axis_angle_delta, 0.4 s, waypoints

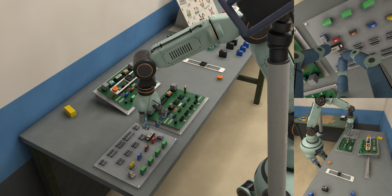R 324 359 96, 0 1 -100, 58 81 1, 15, tips 0 -32 146, 7 3 146, -7 3 146. Base. Camera -335 869 820, 64 -50 -59, -64 -76 -6

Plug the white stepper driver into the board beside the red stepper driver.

position: -4.5 10.1 -1.1; rotation: 0.00 0.02 -1.00 28.9; gripper: 1.4; thumb: 0.0 0.0 0.0; index: -0.2 0.0 0.0; middle: 0.1 0.0 0.0
base: 0.0 0.0 0.0
